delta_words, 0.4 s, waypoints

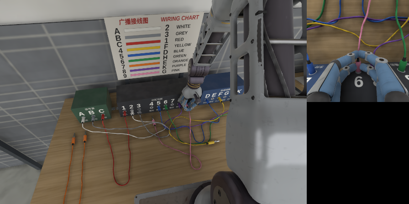R 193 585 516, 0 100 -1, -98 0 -18, 0, tips 18 -3 147, 18 6 146, -18 11 144, -18 -10 145. Base. Head -10 47. Camera 637, 0 73 69, 100 0 0

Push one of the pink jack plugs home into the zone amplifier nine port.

R left 1 down 1 away 6 tipaway 1t500532477i500458467m500463475r500538473 B500500500
